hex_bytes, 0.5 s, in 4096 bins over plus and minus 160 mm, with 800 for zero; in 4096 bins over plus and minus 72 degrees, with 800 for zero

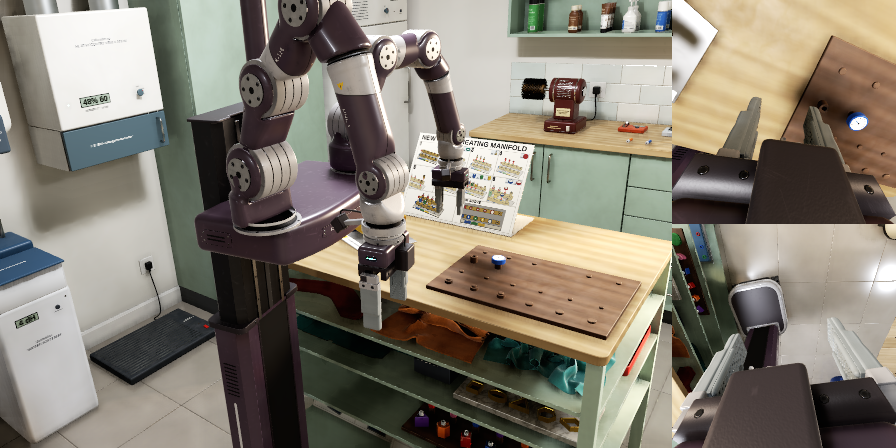R 54 490 855, 0 100 0, -48 0 -88, 94. L 295 609 1608, 0 100 1, 88 1 -48, 50. Base. Camera 759, -2 37 93, 100 6 0

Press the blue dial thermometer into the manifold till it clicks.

80480180180080080000063FD13A177FC7FA82F771800800800
